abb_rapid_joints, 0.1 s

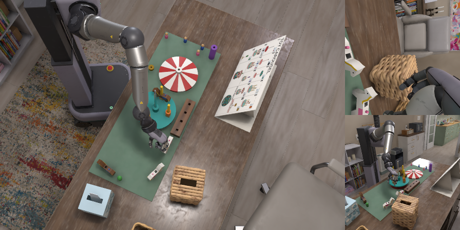R joints 125 29 -55 93 -49 25 26, 343 -641 178, -20 -47 -86, 92 -38 -1, 27, tips 13 12 104, 13 67 105, 6 36 62, -8 34 55. Torso joints 817. Base. Camera 318 -1050 1671, 6 35 -93, 100 -9 4
MoveAbsJ [124.7,28.7,-54.5,92.9,-48.8,24.8,25.9], vmax, fine, tool0;
g_MoveTo 27.3;
Set_thumb [13.1,11.7,104.0];
Set_index [13.1,66.9,105.1];
Set_middle [5.5,36.4,62.3];
Set_ring [-8.2,33.6,55.4];
Set_torso [817.0];
Set_base [0.0,0.0,0.0];

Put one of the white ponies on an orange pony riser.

MoveAbsJ [114.2,36.1,-44.8,73.7,-41.8,2.8,35.5], vmax, fine, tool0;
g_MoveTo 27.5;
Set_thumb [12.9,11.5,104.0];
Set_index [13.3,67.1,105.9];
Set_middle [5.5,36.4,62.4];
Set_ring [-8.2,33.6,55.5];
Set_base [0.1,0.2,0.0];
